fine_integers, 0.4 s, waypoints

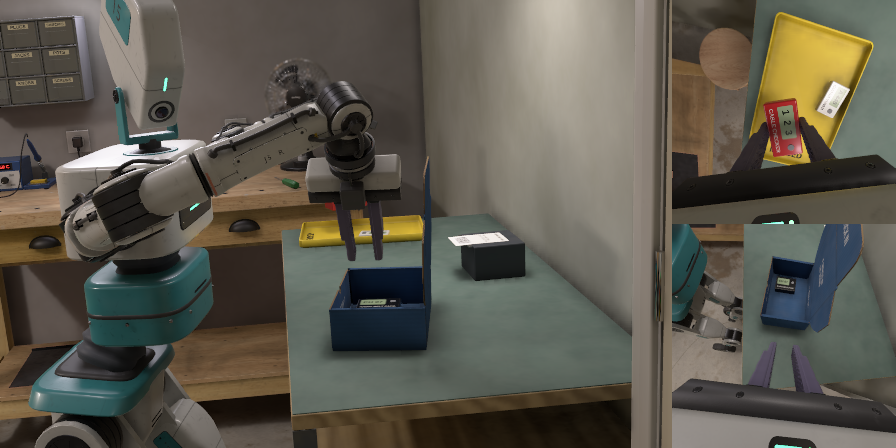R 489 -288 211, 1 50 -86, 100 -1 0, 29. L 344 678 88, 1 0 -100, 50 -86 0, 54. Base. Camera 625 -1552 548, -14 96 -23, 99 12 -7
48887,-28845,21073,-19392,-19129,-5229,2893,34420,67806,8780,30303,8163,93,5436,0,0,0

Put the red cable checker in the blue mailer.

48899,-28841,21065,-19391,-19126,-5230,2893,36630,58251,11832,31301,2918,-19,5042,4,11,4
